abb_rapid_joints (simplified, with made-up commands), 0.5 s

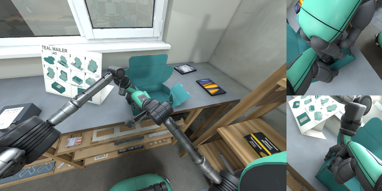R joints 10 18 -28 132 -1 -65 20, 477 -48 864, 38 14 -91, 87 29 41, 0, tips 21 44 80, 17 48 125, 6 43 75, -10 40 66, -23 39 59. L joints 67 11 -58 74 65 -82 -36, 528 -37 814, -1 24 -97, -7 97 24, 5, tips 13 -38 123, 17 -57 124, 4 -58 124, -13 -58 120, -27 -57 109. Torso joints 211. Base. Head -12 36. Camera 156 -18 1261, 68 -16 -71, -20 -98 3
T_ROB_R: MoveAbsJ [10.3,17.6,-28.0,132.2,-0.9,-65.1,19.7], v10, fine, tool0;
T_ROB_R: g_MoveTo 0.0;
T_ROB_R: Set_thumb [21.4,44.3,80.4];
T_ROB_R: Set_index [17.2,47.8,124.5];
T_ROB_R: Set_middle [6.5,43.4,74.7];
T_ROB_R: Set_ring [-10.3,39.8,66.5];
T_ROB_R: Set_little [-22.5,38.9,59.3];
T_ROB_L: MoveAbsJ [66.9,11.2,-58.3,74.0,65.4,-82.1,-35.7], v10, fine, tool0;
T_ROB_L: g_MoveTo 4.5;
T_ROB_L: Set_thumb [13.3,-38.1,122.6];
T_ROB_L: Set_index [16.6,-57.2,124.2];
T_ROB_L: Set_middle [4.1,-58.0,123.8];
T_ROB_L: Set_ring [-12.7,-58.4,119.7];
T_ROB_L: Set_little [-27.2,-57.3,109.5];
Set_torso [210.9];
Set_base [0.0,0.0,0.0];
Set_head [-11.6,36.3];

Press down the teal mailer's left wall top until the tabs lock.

T_ROB_R: MoveAbsJ [9.4,17.9,-28.1,130.8,-1.4,-63.0,19.9], v20, fine, tool0;
T_ROB_R: Set_thumb [21.5,44.6,80.7];
T_ROB_R: Set_index [17.1,46.8,124.5];
T_ROB_R: Set_middle [6.1,43.4,75.5];
T_ROB_R: Set_ring [-9.9,40.1,67.1];
T_ROB_R: Set_little [-22.5,38.9,59.2];
T_ROB_L: MoveAbsJ [66.9,11.0,-58.4,73.4,65.3,-82.0,-35.9], v10, fine, tool0;
T_ROB_L: g_MoveTo 0.0;
T_ROB_L: Set_thumb [18.3,-65.9,110.1];
T_ROB_L: Set_index [19.6,-43.5,118.7];
T_ROB_L: Set_middle [4.8,-52.2,121.3];
T_ROB_L: Set_ring [-11.8,-58.1,120.4];
T_ROB_L: Set_little [-27.5,-57.7,109.5];
